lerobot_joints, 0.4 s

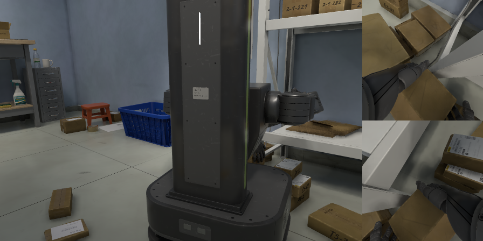R joints 86 11 -114 89 -124 67 32, 561 20 183, 63 48 -61, -9 -74 -67, 23, tips 58 73 73, 26 105 94, 5 112 100, -17 106 95, -38 89 83. L joints 82 31 -107 79 -87 41 -80, 583 55 185, -17 -77 -61, -63 -39 67, 25, tips 58 -73 73, 26 -107 93, 4 -114 99, -17 -108 94, -38 -92 81. Torso joints 51. Base. Camera -830 -295 673, 86 46 -22, 47 -88 -3
{"right_j1.pos": 85.7, "right_j2.pos": 10.9, "right_j3.pos": -113.9, "right_j4.pos": 89.3, "right_j5.pos": -124.1, "right_j6.pos": 67.2, "right_j7.pos": 31.7, "right_grip.pos": 28, "right_thumb_x.pos": 57.5, "right_thumb_y.pos": 73.5, "right_thumb_z.pos": 72.6, "right_index_x.pos": 26.4, "right_index_y.pos": 105.3, "right_index_z.pos": 94.3, "right_middle_x.pos": 4.6, "right_middle_y.pos": 112.2, "right_middle_z.pos": 100.3, "right_ring_x.pos": -17.0, "right_ring_y.pos": 105.6, "right_ring_z.pos": 95.5, "right_little_x.pos": -37.6, "right_little_y.pos": 89.2, "right_little_z.pos": 82.6, "left_j1.pos": 82.3, "left_j2.pos": 31.1, "left_j3.pos": -107.4, "left_j4.pos": 79.0, "left_j5.pos": -87.3, "left_j6.pos": 40.9, "left_j7.pos": -79.7, "left_grip.pos": 31, "left_thumb_x.pos": 57.6, "left_thumb_y.pos": -73.4, "left_thumb_z.pos": 72.9, "left_index_x.pos": 26.3, "left_index_y.pos": -107.5, "left_index_z.pos": 93.0, "left_middle_x.pos": 4.3, "left_middle_y.pos": -114.1, "left_middle_z.pos": 98.7, "left_ring_x.pos": -17.4, "left_ring_y.pos": -107.5, "left_ring_z.pos": 93.9, "left_little_x.pos": -38.3, "left_little_y.pos": -91.6, "left_little_z.pos": 81.0, "t1.pos": 51.4, "forward.pos": 0.0, "left.pos": 0.0, "turn_left.pos": 0.0}

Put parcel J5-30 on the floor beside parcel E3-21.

{"right_j1.pos": 99.3, "right_j2.pos": 13.2, "right_j3.pos": -110.4, "right_j4.pos": 96.4, "right_j5.pos": -111.8, "right_j6.pos": 71.5, "right_j7.pos": 29.2, "right_grip.pos": 10, "right_thumb_x.pos": 57.7, "right_thumb_y.pos": 73.3, "right_thumb_z.pos": 72.9, "right_index_x.pos": 25.3, "right_index_y.pos": 100.4, "right_index_z.pos": 97.2, "right_middle_x.pos": 4.6, "right_middle_y.pos": 109.5, "right_middle_z.pos": 101.5, "right_ring_x.pos": -16.4, "right_ring_y.pos": 103.0, "right_ring_z.pos": 97.1, "right_little_x.pos": -36.3, "right_little_y.pos": 85.6, "right_little_z.pos": 84.7, "left_j1.pos": 92.5, "left_j2.pos": 34.8, "left_j3.pos": -103.1, "left_j4.pos": 86.5, "left_j5.pos": -82.6, "left_j6.pos": 51.1, "left_j7.pos": -76.9, "left_grip.pos": 25, "left_thumb_x.pos": 57.9, "left_thumb_y.pos": -73.2, "left_thumb_z.pos": 72.9, "left_index_x.pos": 25.4, "left_index_y.pos": -101.2, "left_index_z.pos": 97.2, "left_middle_x.pos": 5.3, "left_middle_y.pos": -110.0, "left_middle_z.pos": 101.8, "left_ring_x.pos": -16.3, "left_ring_y.pos": -102.2, "left_ring_z.pos": 97.1, "left_little_x.pos": -36.6, "left_little_y.pos": -85.2, "left_little_z.pos": 84.2, "t1.pos": 51.6, "forward.pos": 0.1, "left.pos": -0.1, "turn_left.pos": 0.0}
